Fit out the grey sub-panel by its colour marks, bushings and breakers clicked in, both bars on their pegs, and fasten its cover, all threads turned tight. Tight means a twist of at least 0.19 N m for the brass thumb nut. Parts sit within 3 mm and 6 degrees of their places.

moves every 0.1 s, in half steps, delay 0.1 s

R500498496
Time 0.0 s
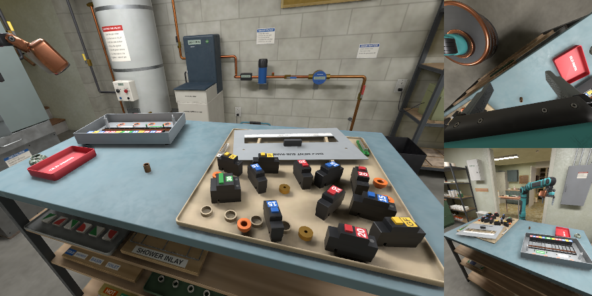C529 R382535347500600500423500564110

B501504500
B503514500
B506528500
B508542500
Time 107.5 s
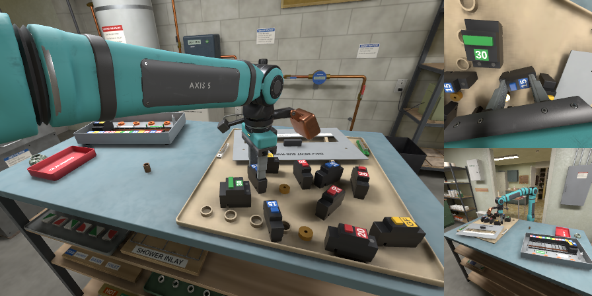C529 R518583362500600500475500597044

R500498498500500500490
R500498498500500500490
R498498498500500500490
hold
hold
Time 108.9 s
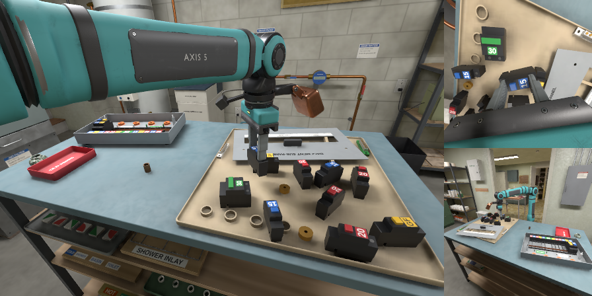C529 R518566363500600500473500596044

R426460550500466500500
R416480555500460500500
R412490557502456502500
R412496557502456502500
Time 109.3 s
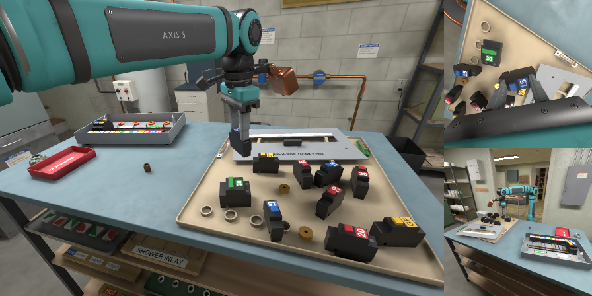C529 R506557371500600499456501590044

R414498557502454502500
R414498557500454500500
R412498559500454500500
R412498559500456502500
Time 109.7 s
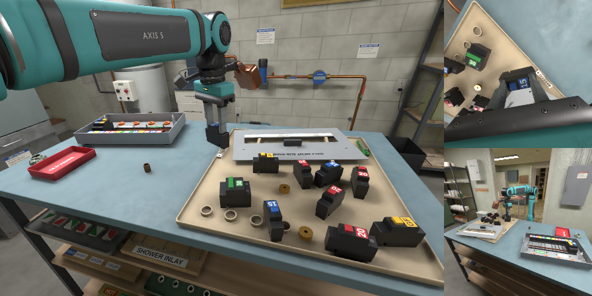C529 R490557382500600499433501574044

R412498559502456502500
R414500557502456502500
R414500557502456502500
R414498557500454502500
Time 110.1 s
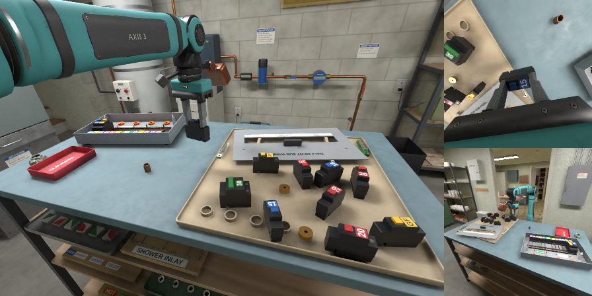C529 R475557392500600500415501553044

R414498559500454502500
R414498559500454500500
R414500559502456502500
R414498557502456502500
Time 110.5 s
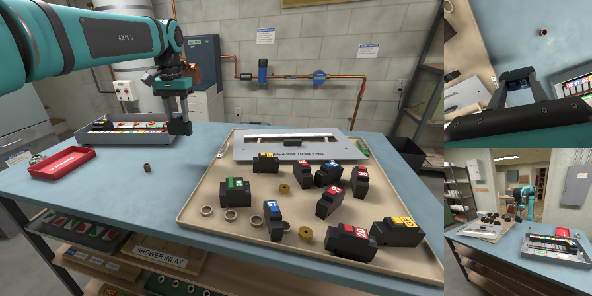C529 R460557403500600499404501527044

R414498557502456502500
R414498557500454500500
R414498559500454500500
R414498557500456502500
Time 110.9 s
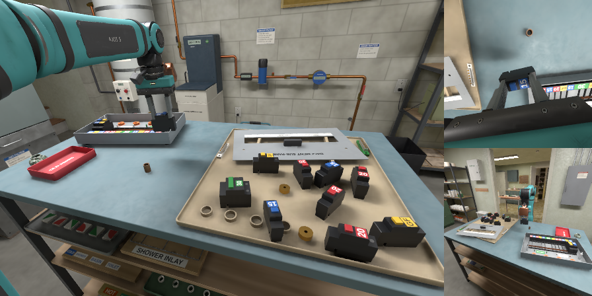C529 R444557413501600500400501499044

R414498557500456502500
R416498557500456502500
R414498557500454502500
R416498557500456502500
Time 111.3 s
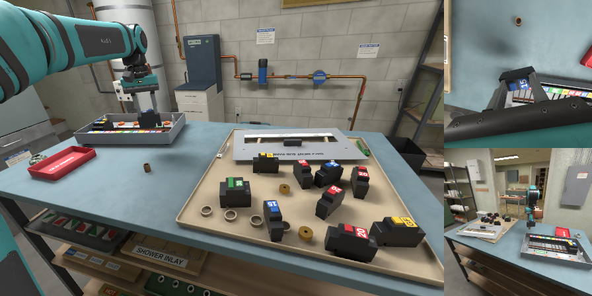C529 R429557424501600500404500471044

R414496557500456502500
R416496557502456500500
R414496557502456500500
R416498555500456502500
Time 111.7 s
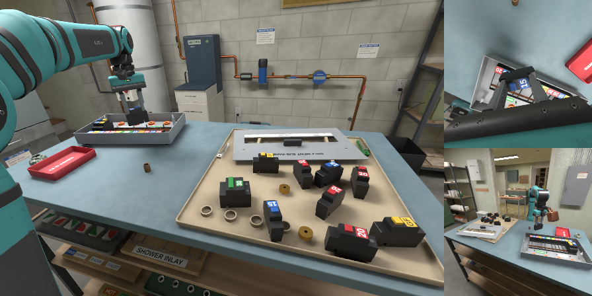C529 R413557435500600499416500446044

R416496555500456502500
R416498557500454502500
R414496557500454500500
R414498557500456500500
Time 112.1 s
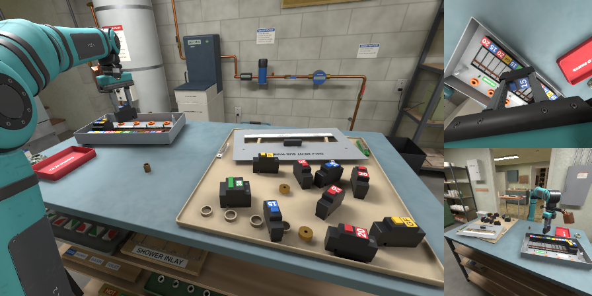C529 R398557445500600500434500425044

R414498555500456500500
R416502555500456502500
R416504555500456502500
R418512555500456502500
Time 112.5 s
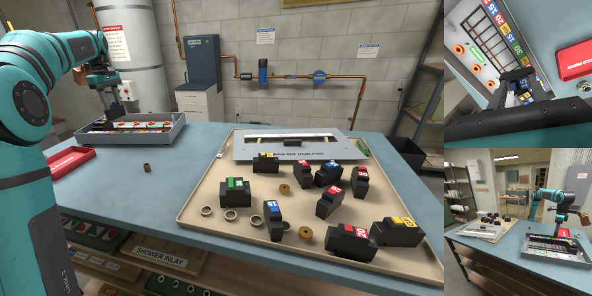C529 R383557456500600500458500409044

R424518550500458500500
R445522537502466500500
R468522521502478500500
R487514507500488502500
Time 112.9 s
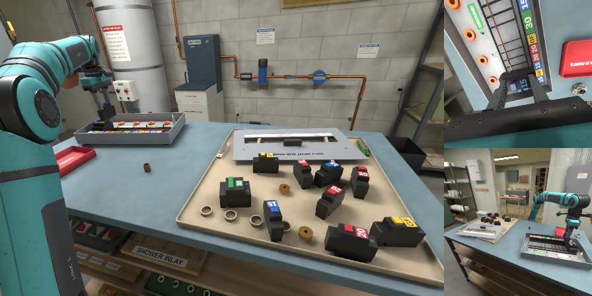C529 R369561465500600499482500402044

hold
hold
hold
hold
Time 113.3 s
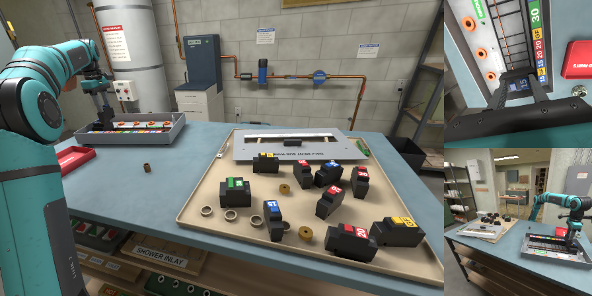C529 R367563466500600499488499401044

hold
hold
R502496494
hold
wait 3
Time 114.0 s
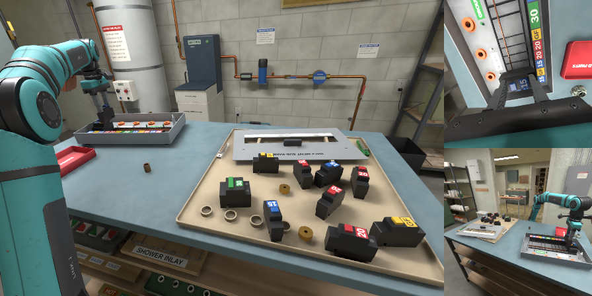C529 R367563466500600499488499401044

R502510496
R502524496
R502548498
R502562498
R500562498
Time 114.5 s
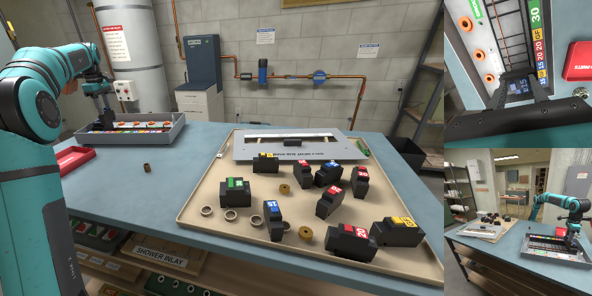C529 R368568466500600499488499401044

R500548496
R498532496502500500500
R500526496
R500528498
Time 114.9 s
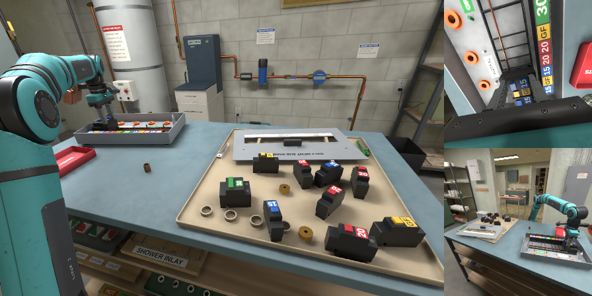C529 R368578466500600499488499401044

R500532498
R500538498
R500546498
R500548500
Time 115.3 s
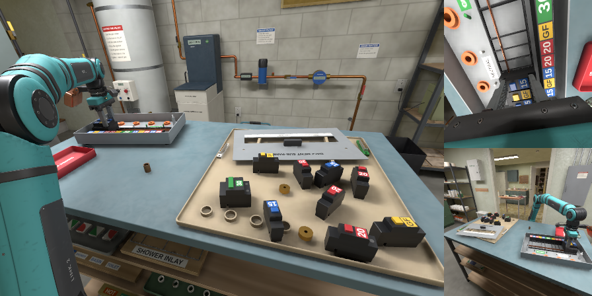C529 R368580466499600502488501401044

R500544498
R500530498
R500512498
R500502498
R500492498
R502490498
